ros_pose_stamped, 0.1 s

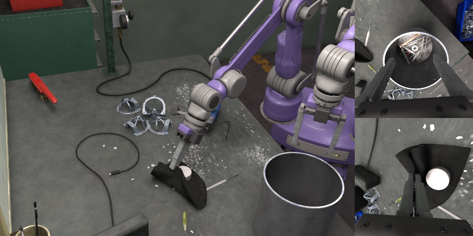R 474 -393 69, 47 -19 -86, -80 33 -51, 2. L 445 -16 278, 0 0 -100, 0 100 0, 80. Camera 1329 -15 940, -74 -32 -59, -42 91 3
right_pose: {position: {x: 0.4735, y: -0.3929, z: 0.0694}, orientation: {x: -0.536, y: 0.802, z: -0.218, w: 0.146}}
right_gripper: {position: 0.0023}
left_pose: {position: {x: 0.4449, y: -0.0163, z: 0.2783}, orientation: {x: 0.000, y: -1.000, z: 0.001, w: 0.000}}
left_gripper: {position: 0.0800}

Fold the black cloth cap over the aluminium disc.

right_pose: {position: {x: 0.4428, y: -0.3802, z: 0.0657}, orientation: {x: -0.534, y: 0.799, z: -0.228, w: 0.154}}
right_gripper: {position: 0.0000}
left_pose: {position: {x: 0.4450, y: -0.0163, z: 0.2783}, orientation: {x: 0.000, y: -1.000, z: 0.001, w: 0.000}}
